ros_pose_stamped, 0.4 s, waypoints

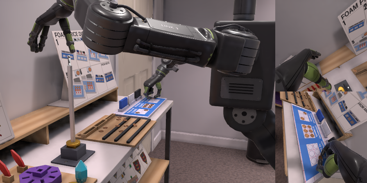R 432 -477 13, -1 -1 -100, 73 69 -2, 5, tips 18 32 107, 18 60 108, 7 44 65, -10 42 58, -22 41 52. L 563 189 325, 0 0 -100, -100 0 0, 96, tips 15 12 123, 21 -106 124, 4 -106 125, -13 -107 122, -28 -104 102. Base. Camera 45 958 395, 30 -93 -22, -95 -31 1
right_pose: {position: {x: 0.4321, y: -0.4769, z: 0.0127}, orientation: {x: -0.395, y: -0.919, z: 0.007, w: 0.004}}
right_gripper: {position: 0.0054}
right_thumb: {thumb_x: 0.0181, thumb_y: 0.0317, thumb_z: 0.1069}
right_index: {index_x: 0.0185, index_y: 0.0598, index_z: 0.1079}
right_middle: {middle_x: 0.0065, middle_y: 0.0443, middle_z: 0.0649}
right_ring: {ring_x: -0.0098, ring_y: 0.0420, ring_z: 0.0576}
right_little: {little_x: -0.0217, little_y: 0.0414, little_z: 0.0523}
left_pose: {position: {x: 0.5628, y: 0.1893, z: 0.3245}, orientation: {x: 0.708, y: -0.707, z: -0.001, w: 0.001}}
left_gripper: {position: 0.0960}
left_thumb: {thumb_x: 0.0150, thumb_y: 0.0120, thumb_z: 0.1231}
left_index: {index_x: 0.0211, index_y: -0.1056, index_z: 0.1242}
left_middle: {middle_x: 0.0040, middle_y: -0.1062, middle_z: 0.1253}
left_ring: {ring_x: -0.0126, ring_y: -0.1069, ring_z: 0.1215}
left_little: {little_x: -0.0282, little_y: -0.1044, little_z: 0.1022}
base: {forward: 0.0000, left: 0.0000, turn_left: 0.000}

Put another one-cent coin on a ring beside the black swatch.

right_pose: {position: {x: 0.4321, y: -0.4769, z: 0.0087}, orientation: {x: -0.398, y: -0.918, z: 0.004, w: 0.001}}
right_gripper: {position: 0.0040}
right_thumb: {thumb_x: 0.0181, thumb_y: 0.0317, thumb_z: 0.1079}
right_index: {index_x: 0.0185, index_y: 0.0588, index_z: 0.1079}
right_ring: {ring_x: -0.0099, ring_y: 0.0418, ring_z: 0.0578}
right_little: {little_x: -0.0214, little_y: 0.0414, little_z: 0.0523}
left_pose: {position: {x: 0.5626, y: 0.1894, z: 0.3246}, orientation: {x: 0.708, y: -0.707, z: 0.000, w: 0.001}}
base: {forward: 0.0001, left: -0.0004, turn_left: 0.000}
